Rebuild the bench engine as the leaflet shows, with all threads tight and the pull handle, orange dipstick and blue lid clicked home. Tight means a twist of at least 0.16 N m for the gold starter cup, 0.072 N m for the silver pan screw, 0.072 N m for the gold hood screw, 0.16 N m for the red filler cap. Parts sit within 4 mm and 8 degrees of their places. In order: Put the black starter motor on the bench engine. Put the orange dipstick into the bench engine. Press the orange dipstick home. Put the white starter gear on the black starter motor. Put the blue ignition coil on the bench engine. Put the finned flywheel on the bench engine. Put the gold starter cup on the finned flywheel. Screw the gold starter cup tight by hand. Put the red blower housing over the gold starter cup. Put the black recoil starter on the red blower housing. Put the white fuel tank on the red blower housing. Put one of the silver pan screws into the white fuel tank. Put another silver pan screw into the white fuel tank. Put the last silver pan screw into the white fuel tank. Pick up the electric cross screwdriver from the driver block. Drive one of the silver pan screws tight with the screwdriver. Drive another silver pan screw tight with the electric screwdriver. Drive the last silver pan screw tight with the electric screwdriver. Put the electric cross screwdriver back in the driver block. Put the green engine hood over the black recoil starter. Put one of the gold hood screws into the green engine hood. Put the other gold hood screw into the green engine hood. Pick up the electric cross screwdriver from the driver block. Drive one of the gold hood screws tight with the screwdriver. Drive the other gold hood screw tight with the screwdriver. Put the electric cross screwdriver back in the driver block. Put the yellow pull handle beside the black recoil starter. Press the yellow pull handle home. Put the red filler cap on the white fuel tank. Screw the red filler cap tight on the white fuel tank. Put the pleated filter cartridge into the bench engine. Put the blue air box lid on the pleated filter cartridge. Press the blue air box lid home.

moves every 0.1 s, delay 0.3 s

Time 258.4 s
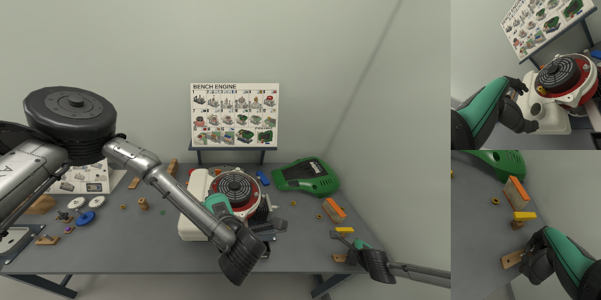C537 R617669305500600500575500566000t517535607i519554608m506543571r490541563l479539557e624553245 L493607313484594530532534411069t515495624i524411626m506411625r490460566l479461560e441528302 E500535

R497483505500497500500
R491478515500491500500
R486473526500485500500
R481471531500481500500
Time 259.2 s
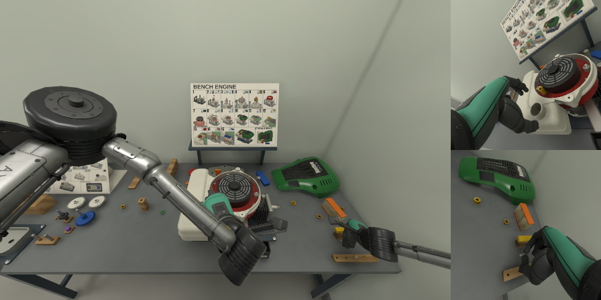C537 R611653316500600500558500582000t517535607i519554608m506543571r490541563l479539557e626547240 L493607313484594530532534411069t515495624i524411626m506411625r490460566l479461560e441528302 E500535

R471473526500481500500
R470473525500480500500
R469474524500480500500
R468474523500481501500
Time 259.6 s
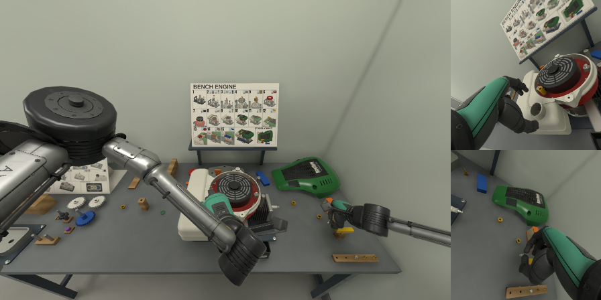C537 R600641328500600500533500594000t517535607i519554608m506543571r490541563l479539557e625545241 L493607313484594530532534411069t515495624i524411626m506411625r490460566l479461560e441528303 E500535

R467475522500481501500
R467475521500481500500e495495520
R466475521500481500500
R466475521501481500500
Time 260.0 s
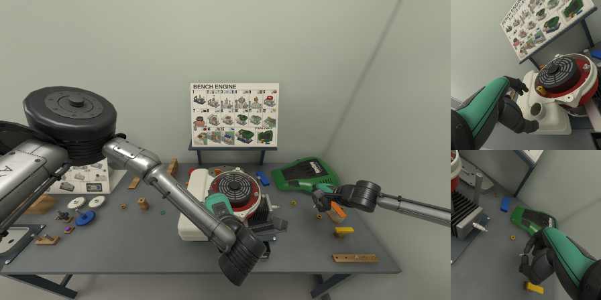C537 R588631337500600500509500600000t517535607i519554608m506543571r490541563l479539557e625545246 L493607313484594530532534411069t515495624i524411626m506411625r490460566l479461560e441528302 E500535

R465477520500481500500
R464478519500481500500
R463477519500481501500
R463478518500481501500
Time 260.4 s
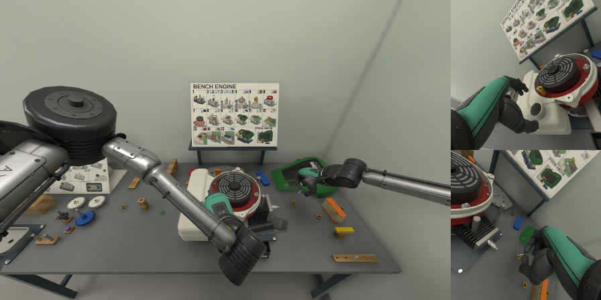C537 R572619347500600500477500597000t517535607i519554608m506543571r490541563l479539557e622543254 L493607313484594530532534411069t515495624i524411626m506411625r490460566l479461560e441528302 E500535

R463478519500481500500
R462480518500481500500
R461480517501481500500e479495529
R460481517501481500500
